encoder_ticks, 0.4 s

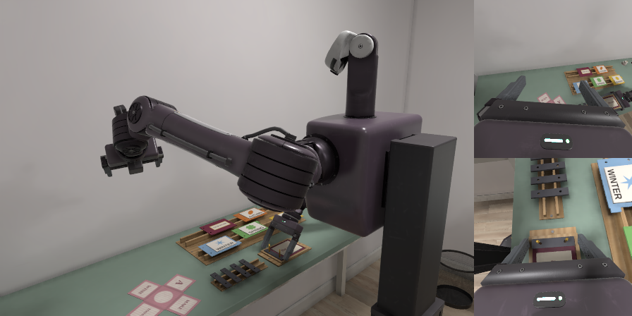R joints 37 44 -68 113 -53 -16 -137, 348 11 23, 0 62 -78, 100 0 0, 99. L joints 70 132 -55 120 -38 37 -82, 400 471 420, 78 -29 -56, -30 -95 8, 110. Torso joints 792. Base. Camera -410 780 648, 76 -61 -25, -63 -77 -3
2465,2549,1278,3332,1448,1870,492,99,2850,3548,1420,3413,1613,2463,1110,110,792,0,0,2048

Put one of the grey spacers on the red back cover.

2478,2552,1288,3355,1426,1870,523,108,2850,3548,1420,3413,1613,2463,1110,110,792,0,0,2048
